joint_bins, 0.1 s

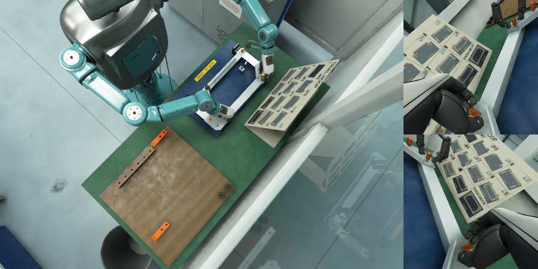R joints 85 4 -88 65 55 -56 39, 606 63 75, -1 0 -100, 87 50 -1, 26, tips 15 26 125, 21 67 125, 4 67 125. L joints 85 57 -87 73 98 -44 -20, 609 364 75, 0 0 -100, -86 50 0, 25, tips 15 -27 124, 21 -67 125, 4 -67 125. Torso joints 286. Base. Camera 757 -278 1201, -15 17 -97, 75 66 0

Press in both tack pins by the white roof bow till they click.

130 130 129 134 125 125 133 134 128 125 128 128 132 128 128 131 128 130 130 130 131 128 126 130 136 128 132 128 128 125 128 128 124 128 128 128 128 128
